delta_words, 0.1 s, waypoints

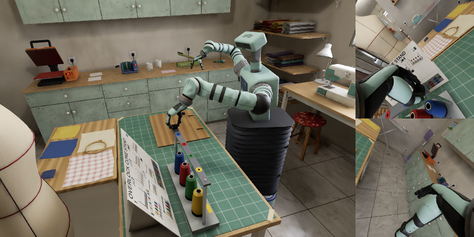R 141 465 1710, 0 100 0, -89 0 45, 81, tips 13 -10 103, 18 89 104, 3 90 105. L -33 489 823, 1 100 0, 89 0 45, 21, tips 15 -23 104, 20 -57 105, 5 -56 105. Base. Camera 1607, -2 48 88, 100 4 0

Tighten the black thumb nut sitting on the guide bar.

R away 1 ccw 1 L left 2 away 1 cw 27 close 16t497495499i500503499m500501500 B501501500
